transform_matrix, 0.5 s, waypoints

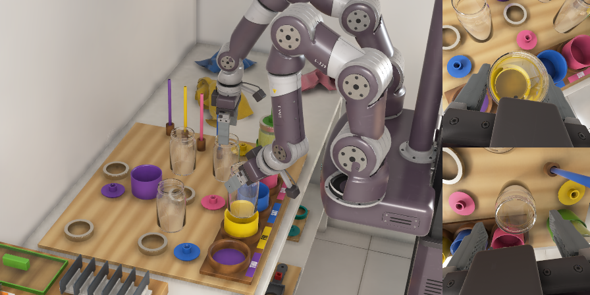R 448 -166 165, 1 -1 -100, 7 -100 1, 94. L 335 84 187, 54 -35 -76, -55 -84 0, 74. Base. Camera -24 1515 1211, 24 -81 -53, -96 -29 2
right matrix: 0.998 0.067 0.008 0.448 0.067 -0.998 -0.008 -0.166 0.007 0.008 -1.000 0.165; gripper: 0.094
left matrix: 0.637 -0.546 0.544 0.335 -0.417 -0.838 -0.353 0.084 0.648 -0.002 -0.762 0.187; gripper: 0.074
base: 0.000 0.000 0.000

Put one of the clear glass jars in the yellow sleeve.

right matrix: 0.998 0.066 0.007 0.450 0.066 -0.998 -0.008 -0.166 0.007 0.008 -1.000 0.142
left matrix: 0.637 -0.546 0.544 0.336 -0.417 -0.838 -0.353 0.083 0.648 -0.002 -0.762 0.164; gripper: 0.066
